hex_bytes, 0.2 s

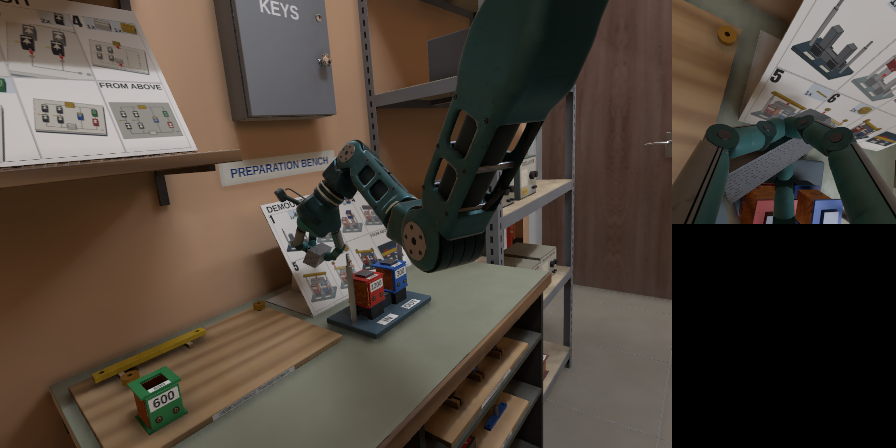R -77 215 826, -25 76 60, 83 -15 54, 16, tips 0 -6 150, 5 3 153, -33 19 152. Base. Camera 1203, -2 20 98, 99 11 0

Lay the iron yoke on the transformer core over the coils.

772A087B16E375784EE95800800800800800800800800800800800800
